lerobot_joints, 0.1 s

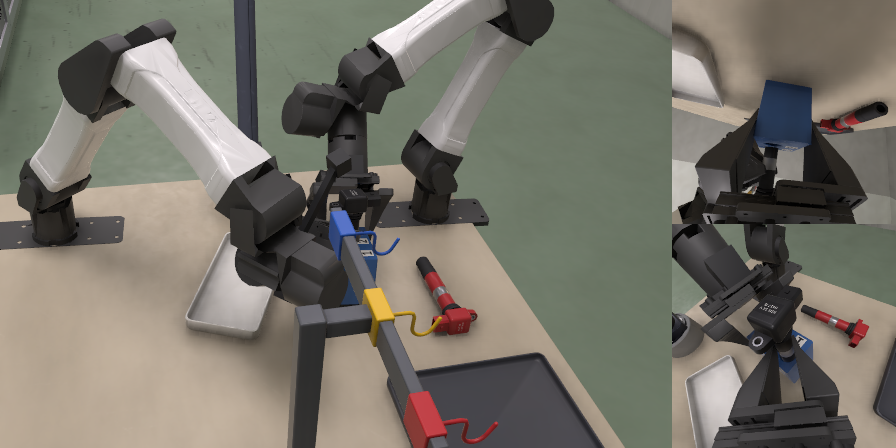R joints 43 36 83 58 32 87, 255 109 121, -56 63 -54, 71 70 8, 21. L joints 75 -25 146 40 131 64, 192 122 49, 70 -7 -71, 9 100 -1, 60. Camera 980 -92 685, -78 20 -59, 19 98 7
{"right_j1.pos": 42.8, "right_j2.pos": 36.2, "right_j3.pos": 83.4, "right_j4.pos": 58.2, "right_j5.pos": 32.4, "right_j6.pos": 86.8, "right_grip.pos": 28, "left_j1.pos": 75.5, "left_j2.pos": -24.8, "left_j3.pos": 145.6, "left_j4.pos": 40.5, "left_j5.pos": 131.5, "left_j6.pos": 63.5, "left_grip.pos": 80}

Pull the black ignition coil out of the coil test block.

{"right_j1.pos": 43.2, "right_j2.pos": 36.3, "right_j3.pos": 81.6, "right_j4.pos": 60.6, "right_j5.pos": 32.3, "right_j6.pos": 84.2, "right_grip.pos": 15, "left_j1.pos": 75.3, "left_j2.pos": -24.7, "left_j3.pos": 145.7, "left_j4.pos": 40.1, "left_j5.pos": 131.7, "left_j6.pos": 64.6, "left_grip.pos": 67}
